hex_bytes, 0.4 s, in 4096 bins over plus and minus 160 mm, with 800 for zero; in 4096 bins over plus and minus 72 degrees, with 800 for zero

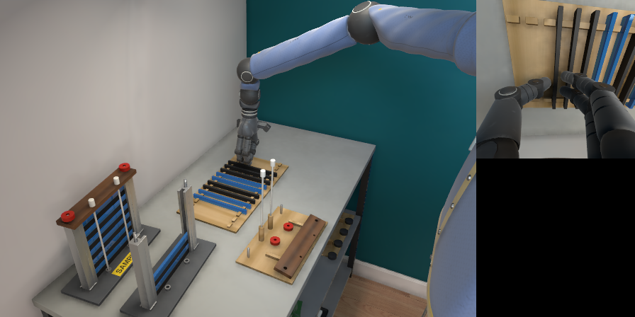R 23 846 1402, -3 100 -7, -47 -7 -88, 17, tips 0 -20 177, 15 19 178, -15 19 178. Base. Camera 907, -1 52 86, 100 2 0

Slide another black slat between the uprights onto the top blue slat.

7F97FA818800800800E8A8008148008007E87FF8007EA80D800800800
